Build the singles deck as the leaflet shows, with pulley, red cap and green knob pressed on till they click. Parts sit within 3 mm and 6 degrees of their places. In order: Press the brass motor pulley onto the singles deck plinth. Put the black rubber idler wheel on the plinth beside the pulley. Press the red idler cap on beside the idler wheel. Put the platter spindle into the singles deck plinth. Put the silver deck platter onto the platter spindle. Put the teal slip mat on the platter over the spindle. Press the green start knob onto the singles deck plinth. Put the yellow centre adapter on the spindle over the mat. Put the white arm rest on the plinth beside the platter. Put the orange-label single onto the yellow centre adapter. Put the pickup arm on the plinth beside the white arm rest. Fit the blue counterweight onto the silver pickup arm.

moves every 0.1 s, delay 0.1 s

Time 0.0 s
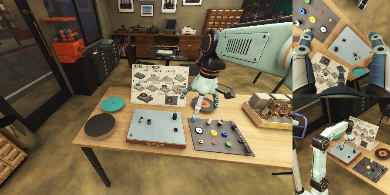C537 R554583343499600500400499494142t500418647i571541647m429541647e553514257

hold
R500497500
R500491500e500491500
R500483500e500482500
R500476501e500478500
R500473501e500479500
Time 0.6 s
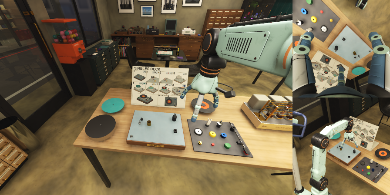C537 R554582343499600500400500494142t500418647i571541647m429541647e553514257

R500475500e500479500
R500478500e500478500
R500480500e500477500
R500486500e500477500
R500495500e500484501
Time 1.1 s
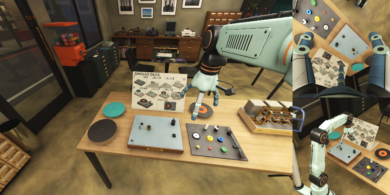C537 R554582344499600500400500494142t500418647i571541647m429541647e553514258

R500499500
hold
hold
hold
hold
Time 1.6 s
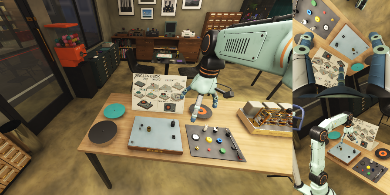C537 R554583344500600500400500494142t500418647i571541647m429541647e553514258

B503503498
B508508495
B515514492
B521520488
B526525485
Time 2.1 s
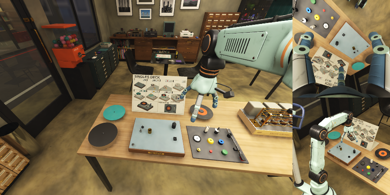C537 R554583344499600501400499494142t500418647i571541647m429541647e552514258

B531529482
B534532480
B536534479
B536535479
B535534479
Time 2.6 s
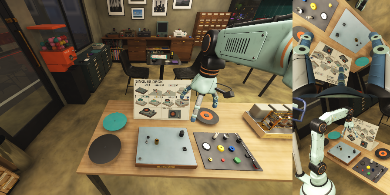C537 R554583344499600500400500494142t500418647i571541647m429541647e555513256

R500500500 B532530481
B529527483
B524523486
B518517490
B512511493
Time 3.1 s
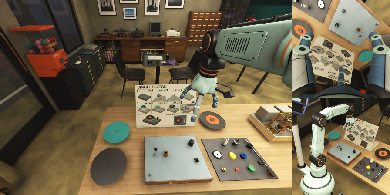C538 R554583344500600500400500494142t500418647i571541647m429541647e553513257

B505504497
hold
hold
hold
hold
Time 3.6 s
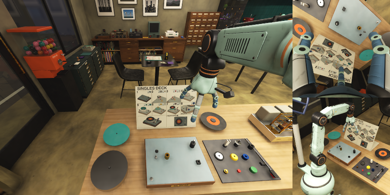C537 R554583344499600500400500494142t500418647i571541647m429541647e553514258

hold
hold
hold
R508510494500504500500t500511500i491495500m509495500
R516521489500507500500t500512500i490494500m510494500
R524531483500511500500t500511500i491495500m509495500
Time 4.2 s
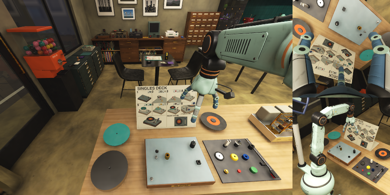C537 R557586342499600500400499498136t500424647i566538647m434538647e553513256

R530538479500514500500t500507499i491495499m509495499
R534543476500515500500t500506500i491495500m509495500
R534543476500515499500t500505500i491495500m509495500
R534544476500515499500t500506500i490494500m510494500
R534544476500515499500t500507500i490494500m510494500
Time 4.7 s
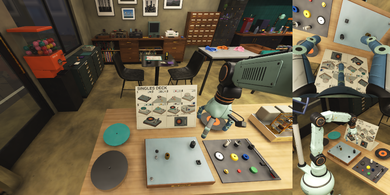C537 R573608330499600501403499524107t500436647i552530647m448530647e554512253

R534544476500516499500t500508500i490494500m510494500
R534544476500516500500t500508500i490494500m510494500
R534543476499515500500t500508500i490494500m510494500
R533543477499515499500t500508500i490494500m511494500
R530542479500516499500t500508500i489494500m511494500
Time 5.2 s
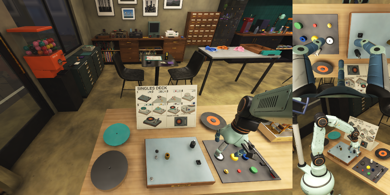C537 R592632317499600500414499551075t500448647i537521647m463521647e561515261

R525537482500514499500t500511500i489494500m511494500
R518532487500509499500t500512500i489494500m511494500
R511529493t500512500i495497500m505497500
R505527496t500513500i495497500m505497500
R501522499t500513500
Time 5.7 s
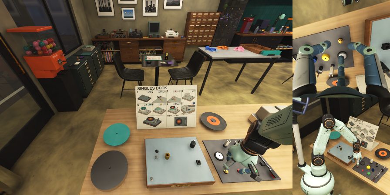C537 R602651310500600500424500565044t500465647i523514647m477513647e570520271

R500514500t500509497i486492495m514492495
Rt500504500i499499500m501499500
Rt500501500m498501500
hold
hold
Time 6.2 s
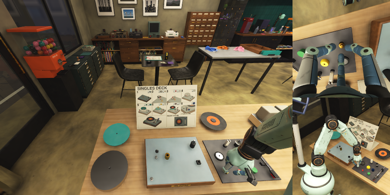C537 R603656310500600500424500565030t500476646i519511647m481511646e572521273

Ri501501500
hold
hold
R499509500
R499517501499499500500
R499518501
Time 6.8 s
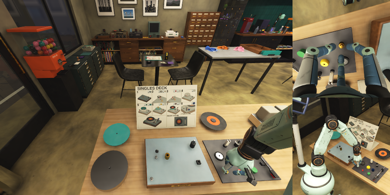C537 R602658310500600500424500565032t500476646i521512647m479512646e573523276

R500515501t500504500i495497500m504498500
R500510500
R500504500t500504500i495497500m504498500
Rt500504500i495497500m504498500
Rt500504500i495497500m504498500
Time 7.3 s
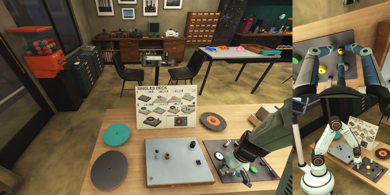C537 R602664310500600499423500564023t500480646i516509647m483510646e575526279

Rt500504500m504498500
Rt500504500i495497500m504498500
Rt500500501i499500500m504498500
Rt500502499i497498498m502499499
Rt500505497i493496496m506496496
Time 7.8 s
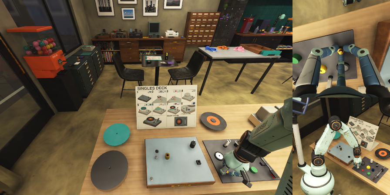C537 R602663311500600499423500564015t500483647i512507647m487508647e575525279

Rt500509495i489494493m509494494
R500499499i489494494m510494494
R500488500
R499476501t500507497
R493471502
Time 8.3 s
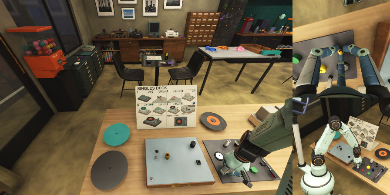C537 R602660310500600499423500564013t500485646i511506646m487507646e573523275

R485472503
R472478507
R460483511
R449488514
R444492514
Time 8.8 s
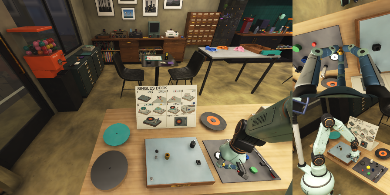C537 R588648314501600499423501564012t500485646i511506646m487507646e561517267

R441493515
R440493515
R440494515
R441494515
R440493516
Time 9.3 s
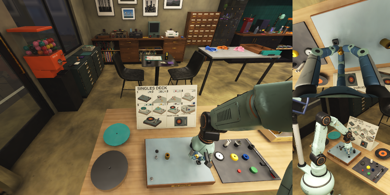C537 R556644322501600499423501564012t500485646i511506646m487507646e552516266

R441493515
R440494515i489496495
R443495514
R450499513
R458504511
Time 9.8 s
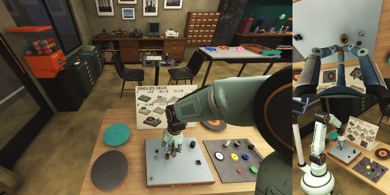C537 R525641329501600499423501564012t500485646i511506646m487507646e544519271

R473511507
R486516504501500501500
R495512501
R498504500
hold
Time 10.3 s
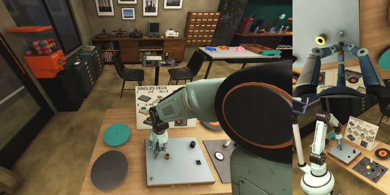C537 R515646332500600500423500564012t500485646i511506646m487507646e540522276

hold
hold
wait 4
R500504499
R500508499
R500510499
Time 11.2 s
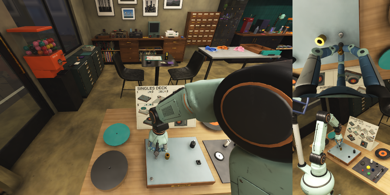C537 R515648332500600500423500564012t500485646i511506646m487507646e539523277

R500510500i489497495
R500507500
hold
hold
R500501500t500507497i489496494m511494494
R500503500t500506498i491497496m509495496
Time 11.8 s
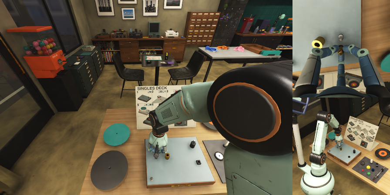C537 R515651332500600500423500564013t500485646i511507646m487507646e539524279

R500503500t500502500i497499499m503498499
Rt500499500i501501500m499501500
Rt500498500i502501500m498501500
R500500500t500498499
R500496500
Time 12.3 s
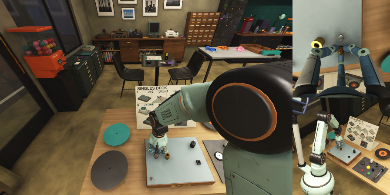C537 R515651332500600500423500564017t500483646i513508646m485509646e539524280

R500492500t500504500i496498500m504498500
R500494500t500503501i496498500
Rt500503501i496497500
Rt500504500i496497500m504498500
Rt500505500i501500500m500501500
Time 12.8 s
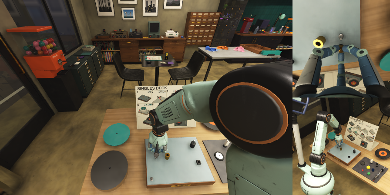C537 R515649332500600500423500564010t500486647i510506647m488507647e539523278

Rt500503499i496498498m504498498
R500502500t500504497i492496495m507496496
R500505500m507495496
R500509500t500505498i491495496m508495497
R500512500i492496497
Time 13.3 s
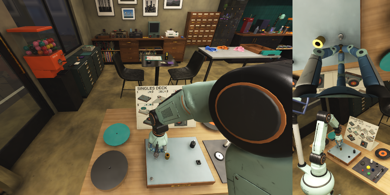C537 R515650332499600500423499564008t500488646i509505646m489506646e539524279

R501515499t500506498
R501515500
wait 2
R500510500
R500506500
R501502500
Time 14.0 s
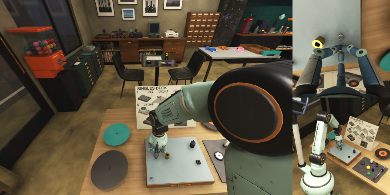C537 R515650332499600500423499564007t500488646i509504646m489506646e539524279

R501499500
R500499500
R500499500t500506497i492496496m508495495
Rt500507496i492495495m509494494
Rt500507497
Rm507495496
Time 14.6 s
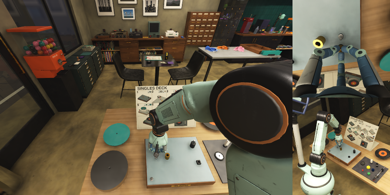C537 R515649332500600500423500564006t500488646i508504646m490506646e539523278

R500496500
R500493500
R501491500
R501491500
R500495500t500503499i495498498m505498498
Rt500504498i494497497m506498497
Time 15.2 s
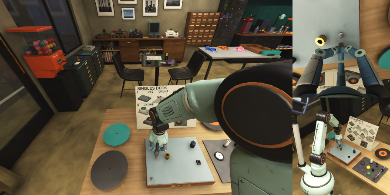C537 R515646332500600500423500564000t500491645i505502645m493503645e540522276

Rt500502501i499500502m501500502
Rt500503501i498500502m501500502
Ri498499501m502499501
Rt500502499i498499499m502499499
Rt500505498i494496497m506497497
hold
Rt500505498i494496497m506497497
R501500500
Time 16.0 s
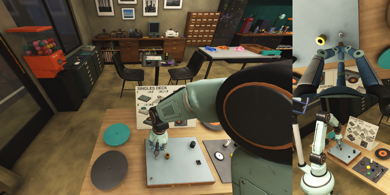C537 R515646332500600500423500564000t500492647i505503648m493504647e540522276

R512496500500503500500t500498499i500500498m500500499
R526491500500508500500t500484500i514508500m487508500
R541487499500512500500t500472500i526515500m476514500
R554483499500515500500t500473500i526515500m476514500
R560481499500517500500m483510500
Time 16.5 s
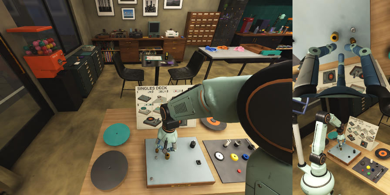C537 R531640331499600500435499576045t500467647i525515647m474515647e547518271

R563480499500518499500
R563480499500518499500
R563480499500518499500
R564480499499518499500
R563481499499518499500
